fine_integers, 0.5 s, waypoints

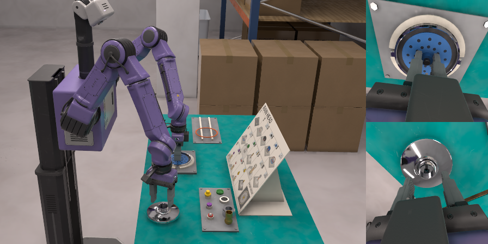R 371 -347 65, 0 0 -100, 94 -35 0, 54. L 407 26 33, 0 0 -100, 0 -100 0, 20. Base. Camera 473 -1591 937, -3 91 -42, 100 4 2
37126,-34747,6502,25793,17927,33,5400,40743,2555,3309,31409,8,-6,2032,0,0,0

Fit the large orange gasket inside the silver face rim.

37124,-34747,6493,25797,17929,29,5400,40763,2539,4275,31399,9,17,6032,-5,0,1
